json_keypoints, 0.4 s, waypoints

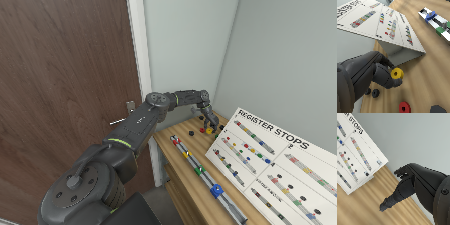R 436 -296 311, 0 0 -100, 100 0 0, 81, tips 13 -10 103, 18 89 104, 3 90 105, -11 90 102, -24 88 86. L 624 238 88, 0 0 -100, -7 100 0, 17, tips 13 -18 104, 13 -58 106, 5 -37 54, -8 -34 49, -18 -34 45. Base. Camera 116 62 548, 57 59 -57, 71 -70 0
{"right": {"points": [436.5, -296.6, 431.2, 385.9, -296.5, 311.4, 486.5, -296.4, 311.1], "thumb": [12.6, -10.4, 103.3], "index": [17.7, 89.0, 104.3], "middle": [3.3, 89.6, 105.3], "ring": [-10.5, 89.9, 102.2], "little": [-23.7, 87.8, 85.8]}, "left": {"points": [623.4, 237.4, 208.4, 622.2, 256.3, 88.4, 624.9, 219.4, 88.3], "thumb": [13.2, -18.0, 104.4], "index": [12.7, -58.3, 105.5], "middle": [5.4, -36.7, 54.3], "ring": [-8.4, -33.9, 49.5], "little": [-18.0, -33.6, 44.7]}, "base": [0.0, 0.0, 0.000]}

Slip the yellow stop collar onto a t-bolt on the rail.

{"right": {"points": [435.8, -295.5, 431.9, 385.3, -295.4, 312.0, 485.9, -295.4, 311.8]}, "left": {"points": [518.3, 254.0, 216.1, 517.6, 265.3, 96.1, 517.9, 243.0, 96.1], "thumb": [13.9, -31.7, 101.6], "index": [14.8, -44.7, 101.7], "middle": [5.4, -37.7, 53.3], "ring": [-8.3, -34.9, 47.5], "little": [-18.0, -34.6, 42.7]}}
